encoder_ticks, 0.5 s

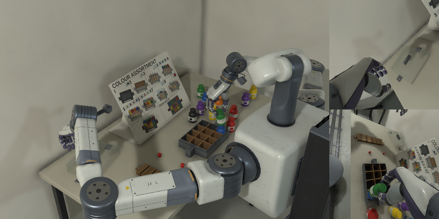R joints 80 65 -70 120 95 -76 -5, 447 -215 941, -11 -16 -98, 49 85 -19, 21, tips 15 28 124, 24 65 125, 6 63 125, -10 42 56, -22 41 51. L joints 88 65 -78 96 71 -69 32, 616 370 972, 0 0 -100, -100 0 0, 30, tips 15 -24 124, 21 -69 126, 4 -69 125, -12 -70 122, -28 -72 109. Torso joints 607. Base. Camera -391 857 1833, 62 -56 -55, -68 -73 -2
2962,2783,1249,3410,3129,1184,1988,21,15,28,124,24,65,125,6,63,125,-10,42,56,-22,41,51,3052,2791,1165,3137,2860,1264,2413,30,15,-24,124,21,-69,126,4,-69,125,-12,-70,122,-28,-72,109,607,0,0,2048

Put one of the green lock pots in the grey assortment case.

2959,2712,1231,3407,3083,1174,2055,7,16,41,120,23,59,123,5,56,123,-11,42,56,-21,41,52,3051,2792,1165,3136,2860,1266,2412,30,15,-24,124,21,-69,126,4,-69,125,-12,-70,122,-27,-72,109,607,0,0,2048
